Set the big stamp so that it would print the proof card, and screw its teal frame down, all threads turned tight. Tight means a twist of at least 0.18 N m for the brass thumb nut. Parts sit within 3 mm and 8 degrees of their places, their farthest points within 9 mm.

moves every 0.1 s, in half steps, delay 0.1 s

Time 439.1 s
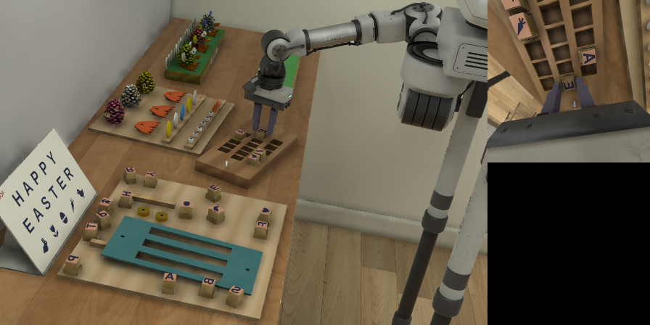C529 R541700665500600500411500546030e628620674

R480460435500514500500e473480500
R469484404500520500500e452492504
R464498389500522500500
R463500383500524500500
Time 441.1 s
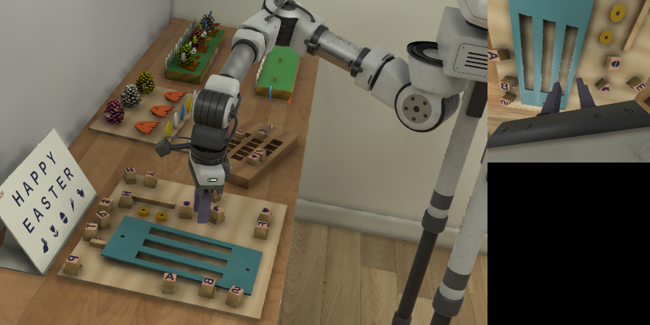C529 R505693545500600501478499598030e537615630

R465500383498524500500
R465500385498524500500
R468502398500520502500
R474506418500516502500
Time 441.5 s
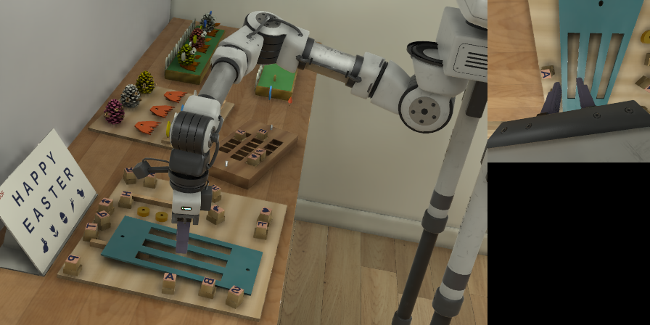C529 R497693519501600501496499600030e527618606

R483516450498510500500
R493524479498504500500
R497516497
hold
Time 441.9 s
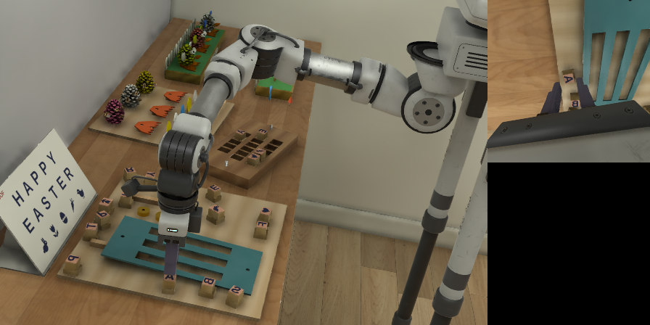C529 R495697510500600500502500600030e525621593

hold
hold
hold
R500508500500502500500
R500516500
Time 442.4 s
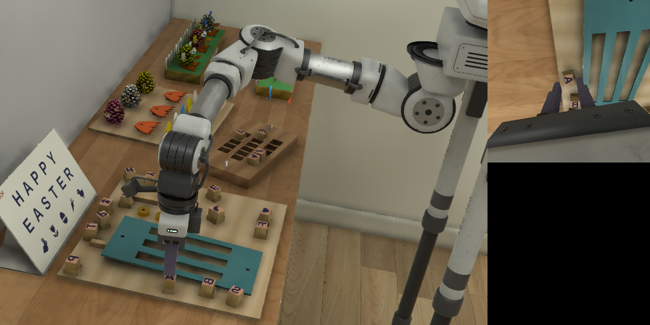C529 R494697510500600500503500600030e525621593

R500528500500502500500
R500536500
R500532500
R500520500
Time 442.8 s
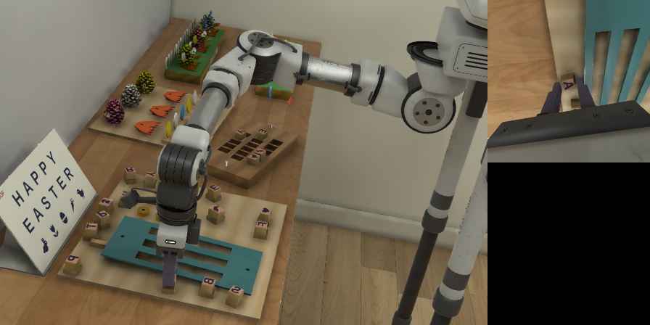C529 R494704510500600500504500600030e524624593

hold
hold
R500500500500500500480
hold
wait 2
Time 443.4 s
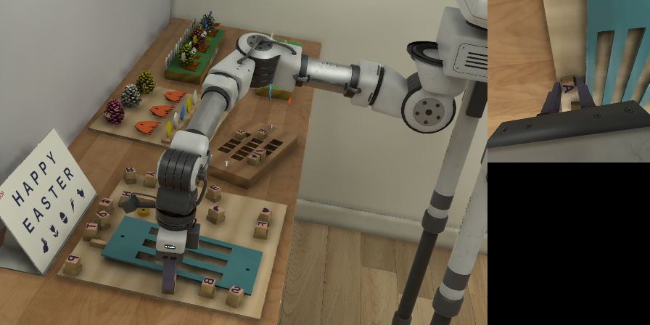C529 R494705510500600500504500600030e524625592

hold
hold
hold
hold
R500488500
